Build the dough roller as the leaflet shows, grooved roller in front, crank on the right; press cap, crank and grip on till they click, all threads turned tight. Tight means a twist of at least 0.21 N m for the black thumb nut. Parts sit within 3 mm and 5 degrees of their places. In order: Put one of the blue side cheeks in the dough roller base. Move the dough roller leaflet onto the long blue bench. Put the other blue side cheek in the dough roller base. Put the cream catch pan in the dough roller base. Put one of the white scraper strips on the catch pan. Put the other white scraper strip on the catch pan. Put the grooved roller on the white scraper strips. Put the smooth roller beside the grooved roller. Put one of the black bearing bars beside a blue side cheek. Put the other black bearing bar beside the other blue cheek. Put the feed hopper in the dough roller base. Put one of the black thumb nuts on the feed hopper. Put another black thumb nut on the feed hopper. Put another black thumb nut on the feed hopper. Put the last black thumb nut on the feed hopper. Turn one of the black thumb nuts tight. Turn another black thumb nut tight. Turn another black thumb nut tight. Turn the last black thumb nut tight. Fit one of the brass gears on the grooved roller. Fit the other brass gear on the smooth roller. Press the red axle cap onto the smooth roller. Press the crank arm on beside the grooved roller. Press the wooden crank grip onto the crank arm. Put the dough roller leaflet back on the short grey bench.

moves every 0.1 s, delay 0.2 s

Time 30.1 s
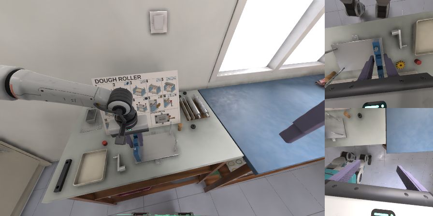C546 R584556278500600500600500500128e627501217 L468616303500600501402500479034e399523287 E500546

L500481499
L500490500
L500497500
hold
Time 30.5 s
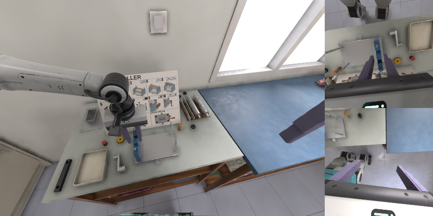C546 R584556278500600500600500500128e627501217 L468607303500600501402500479034e398519285 E500546

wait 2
R497501501500501502500
R493502502501502504500
R489503503501503507500e502504498
R484503504501505510500e503505496
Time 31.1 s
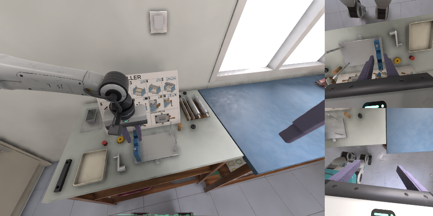C546 R583557278498600500600502499128e627502217 L468607303500600501402500479034e398519285 E500546

R479502505502507513500e504509497
R473502507502508516500e505512497
R469499509502509519500e506514497
R465495511501510522500e506515498
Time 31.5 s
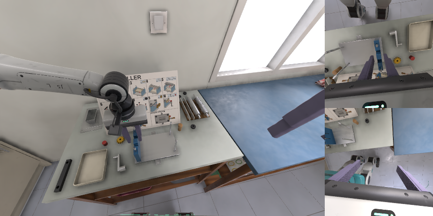C546 R575558280481598503598519491128e629505216 L468607303500600501402500479034e398519285 E500546

R462491513500512525500e507518499
R460486516499514528500e507521499
R459479518497515531500e507523501
R459472521495516533500
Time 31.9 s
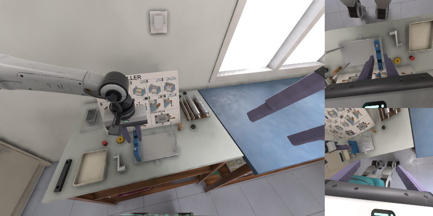C546 R559555285449585510582552475128e632513215 L468607303500600501402500479034e398519285 E500546

R462465524493517534500
R467460526490517535500e506524507
R472456530487517537500e506526510
R478455534483517538500e505525513
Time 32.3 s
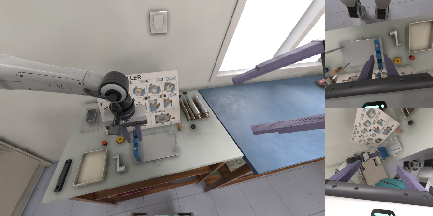C546 R541541295417552521538579452128e635523218 L468607303500600501402500479034e398519285 E500546

R486458537480517538500e503521515
R492462540477517538500e502519517
R497470543473516537500e500519521
R501481547469514536500e499517524 Le500500499
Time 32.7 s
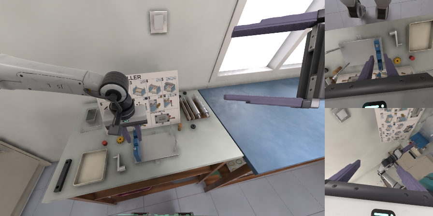C546 R533522310407507536477566428128e636533225 L468607303499600501402500479034e398519285 E500546

R503493550463513537500e498514527
R504503550455512538500e496509528
R506515546451510538500e496505524
R507522538451509537500e496499521
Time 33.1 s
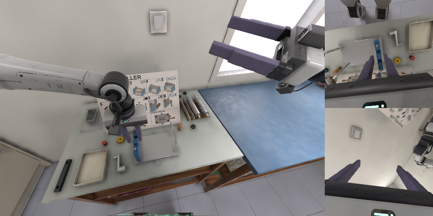C546 R533516331421484559441497419128e634540236 L468607303499600501402500479034e398519285 E500546

R505532531450507534500e496497518
R503538524451507532500e496495517
R500544517451509530500e496496516
R498547510452510527500e495494516 Le500500500
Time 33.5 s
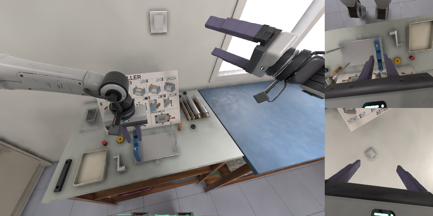C546 R535528347435498576458418462128e632539245 L468607303499600501402500479034e398519285 E500546

R496549502453511524500e494490515 Le500499500
R496546495455512520500e494487515 Le500500500
R497544488456513516500e493486515
R498541482458514511500e493484515
